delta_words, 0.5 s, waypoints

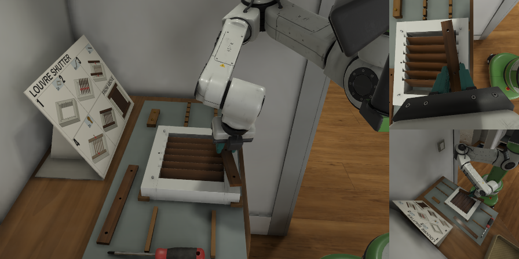R 94 510 683, -6 88 48, 99 1 11, 27. Base. Camera 617, 1 56 83, 100 -2 0

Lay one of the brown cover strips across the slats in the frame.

R right 14 down 20 away 26 cw 10 close 27 B500500500
